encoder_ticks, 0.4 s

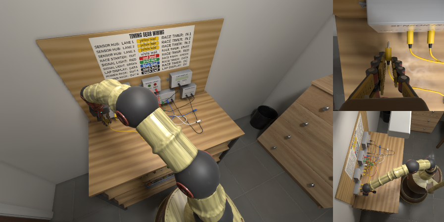R joints -28 27 24 68 -5 52 30, 684 326 84, 17 0 -99, 2 -100 0, 12. Torso joints 68. Base. Head -22 48. Camera 53 167 778, 62 -25 -74, -37 -93 1
1729,2354,2320,2826,1987,2639,2386,12,68,0,0,2048,1801,2592

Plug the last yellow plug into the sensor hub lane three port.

1731,2365,2322,2819,1984,2628,2387,0,68,0,0,2048,1803,2592
